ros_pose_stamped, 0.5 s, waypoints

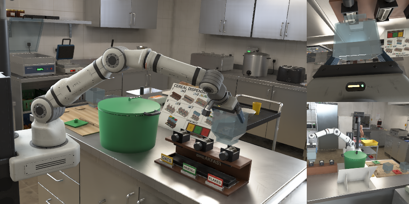R 610 -549 290, 70 11 -71, -15 99 1, 104. Base. Camera -387 -1312 641, 60 76 -25, 79 -61 5
pose: {position: {x: 0.6099, y: -0.5489, z: 0.2901}, orientation: {x: -0.066, y: 0.922, z: 0.030, w: 0.381}}
gripper: {position: 0.1036}
base: {forward: 0.0000, left: 0.0000, turn_left: 0.000}

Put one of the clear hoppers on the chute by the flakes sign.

pose: {position: {x: 0.6127, y: -0.5652, z: 0.2779}, orientation: {x: -0.066, y: 0.921, z: 0.026, w: 0.384}}
gripper: {position: 0.0939}
base: {forward: 0.0001, left: 0.0000, turn_left: 0.000}
